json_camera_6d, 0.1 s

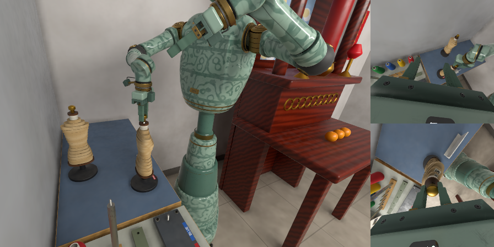R -179 -28 801, -9 90 42, 23 -39 89, 27. L -26 -183 469, -81 50 29, 7 -42 91, 58. Base. Camera 1485, 8 -91 -42
{"right": {"position": [-0.179, -0.028, 0.801], "rotation": [-0.968, -0.178, 0.175, 0.233, -0.393, 0.889], "gripper": 0.027}, "left": {"position": [-0.026, -0.183, 0.469], "rotation": [-0.577, -0.757, -0.307, 0.065, -0.418, 0.906], "gripper": 0.058}, "base": [0.000, 0.000, 0.000]}

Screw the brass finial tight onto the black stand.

{"right": {"position": [-0.179, -0.028, 0.803], "rotation": [-0.969, -0.177, 0.173, 0.231, -0.394, 0.890], "gripper": 0.023}, "left": {"position": [-0.026, -0.183, 0.469], "rotation": [-0.577, -0.757, -0.306, 0.065, -0.417, 0.907], "gripper": 0.058}, "base": [0.000, 0.000, 0.000]}
